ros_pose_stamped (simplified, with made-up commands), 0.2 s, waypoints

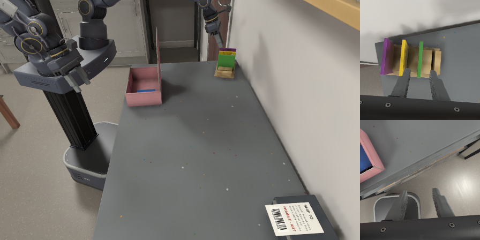R 330 -286 183, 35 0 -94, 1 -100 0, 44. L 737 287 158, 41 4 -91, 11 -99 0, 34. Base. Camera 929 -829 629, -27 70 -66, 94 34 -3
right_pose: {position: {x: 0.3297, y: -0.2860, z: 0.1832}, orientation: {x: -0.984, y: -0.003, z: -0.177, w: 0.001}}
right_gripper: {position: 0.0442}
left_pose: {position: {x: 0.7366, y: 0.2871, z: 0.1579}, orientation: {x: -0.977, y: -0.052, z: -0.209, w: 0.010}}
left_gripper: {position: 0.0337}
base: {forward: 0.0000, left: 0.0000, turn_left: 0.000}

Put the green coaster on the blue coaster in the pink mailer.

left_pose: {position: {x: 0.7364, y: 0.2873, z: 0.1580}, orientation: {x: -0.977, y: -0.052, z: -0.209, w: 0.010}}
base: {forward: -0.0001, left: 0.0001, turn_left: 0.000}
